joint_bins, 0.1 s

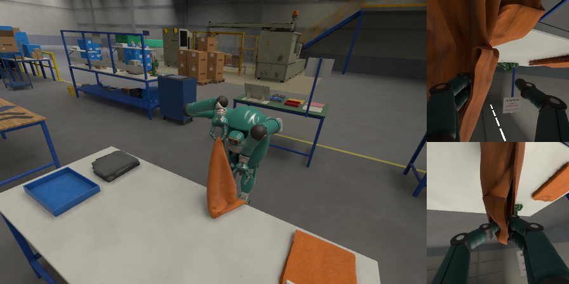R joints 110 36 -53 93 69 -89 -30, 541 58 418, 61 28 -74, -35 93 6, 0, tips 0 -4 141, 12 6 144, -12 6 145. L joints 115 25 -137 135 30 -107 80, 439 170 121, 91 25 -34, -27 96 -1, 59, tips 0 39 145, 12 -38 146, -12 -38 146. Torso joints 470. Base. Camera 1418 522 909, -78 -44 -45, -51 86 5

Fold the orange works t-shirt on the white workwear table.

128 128 128 128 128 128 128 0 128 128 128 128 128 128 128 128 128 128 127 128 127 129 128 127 100 128 128 128 128 128 128 128 128 128 128 128 128 128
